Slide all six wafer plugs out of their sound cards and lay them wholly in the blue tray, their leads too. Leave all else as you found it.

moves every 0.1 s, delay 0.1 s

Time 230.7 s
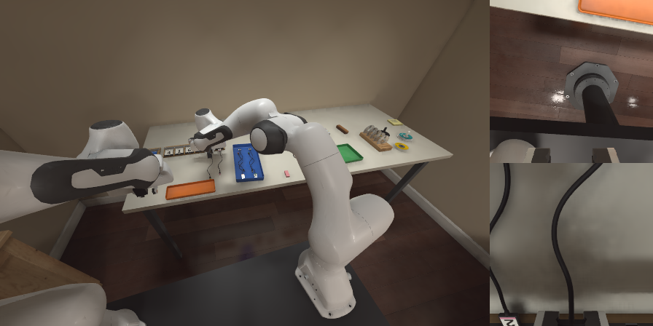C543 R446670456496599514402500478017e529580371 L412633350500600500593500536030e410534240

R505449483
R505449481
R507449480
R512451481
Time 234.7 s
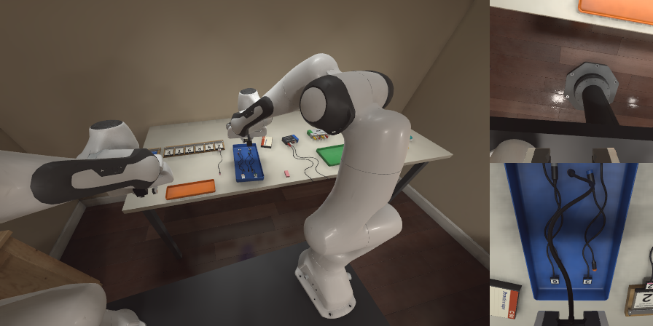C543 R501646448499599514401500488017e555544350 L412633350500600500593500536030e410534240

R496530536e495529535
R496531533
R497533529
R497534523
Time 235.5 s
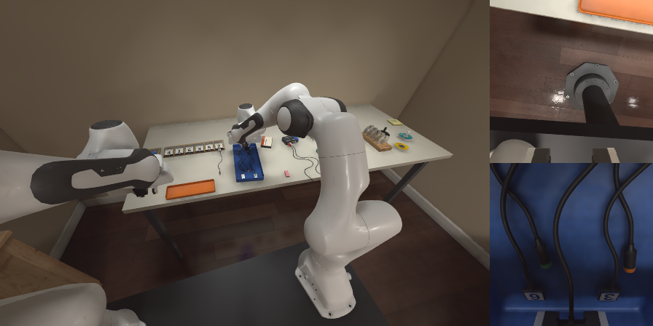C543 R499675472499599513401500488017e550568374 L412633350500600500593500536030e410534240

hold
hold
hold
R500500500
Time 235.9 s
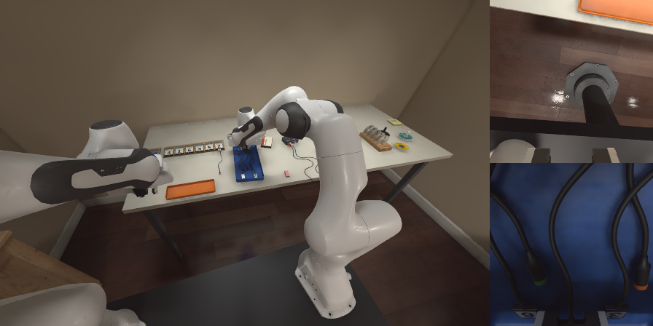C543 R499678472498599514401500488017e549570375 L412633350500600500593500536030e410534240

hold
hold
hold
R500500500500500500513
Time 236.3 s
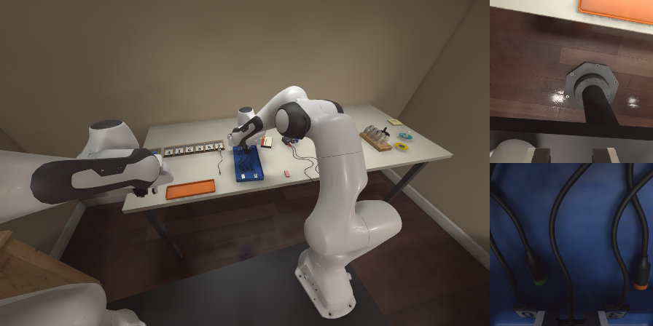C543 R499678472498599514401500488017e549570375 L412633350500600500593500536030e410534240

hold
hold
hold
hold
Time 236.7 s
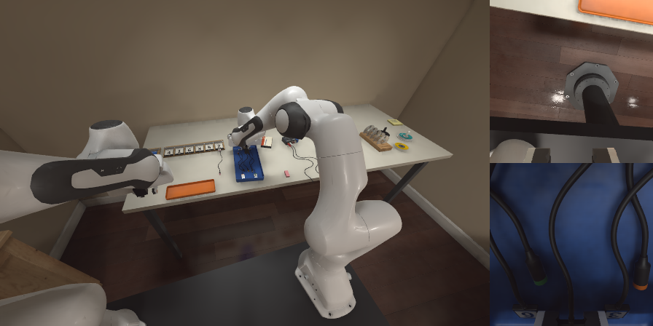C543 R499678472498599514401500488018e549570375 L412633350500600500593500536030e410534240

hold
hold
hold
R500498500
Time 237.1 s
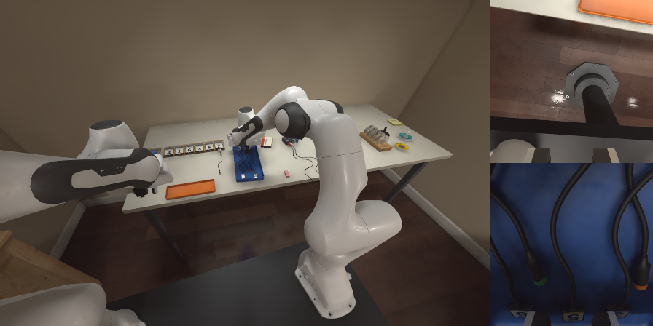C543 R499678472498599514401500488030e549570375 L412633350500600500593500536030e410534240

R500489500
R499478500
R494467500
R487465498
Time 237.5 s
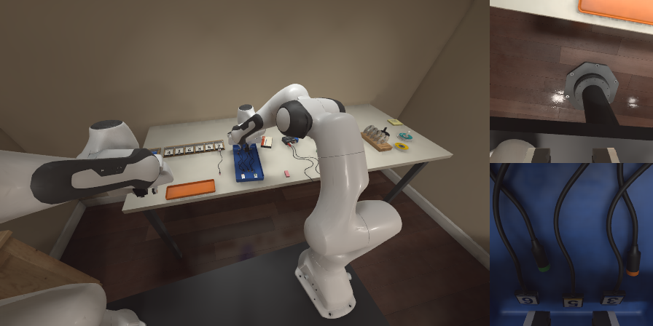C543 R498673472498599514401500488030e550567373 L412633350500600500593500536030e410534240

R472474495499498500500
R459487493499496500500
R453498492500496500500
R453500492500497500500
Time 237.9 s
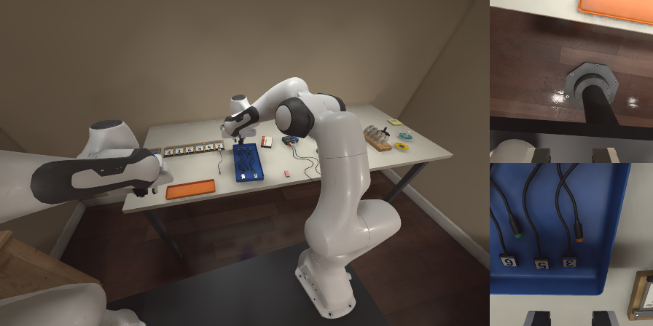C543 R487661470498599514401500485030e546565370 L412633350500600500593500536030e410534240

R453501492500496500500
R454505494500496500500
R464515498500497500500
R475526502
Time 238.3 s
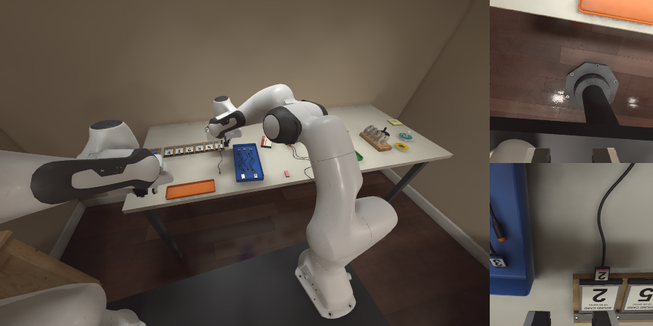C543 R466662467497599513402500480030e537572372 L412633350500600500593500536030e410534240

R488532504
R495531506
R499525505
R500518502
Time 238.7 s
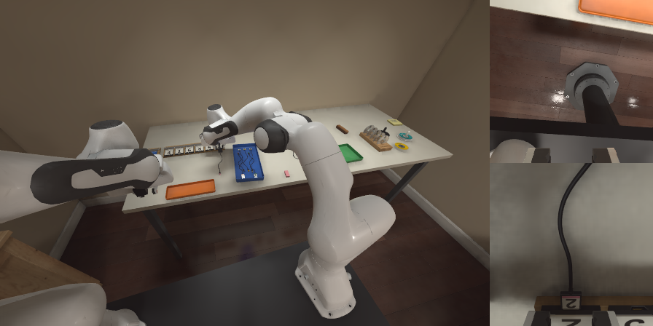C543 R459674468497599513402500479030e532584375 L412633350500600500593500536030e410534240

R500508500
hold
hold
hold
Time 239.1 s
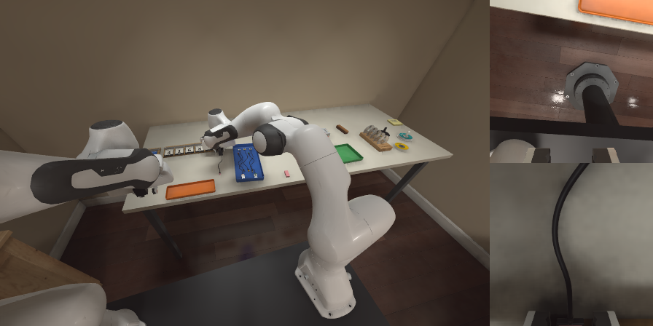C543 R459679469497599513402500479030e531587376 L412633350500600500593500536030e410534240

R501500501500500500470
hold
R500501500
hold
hold
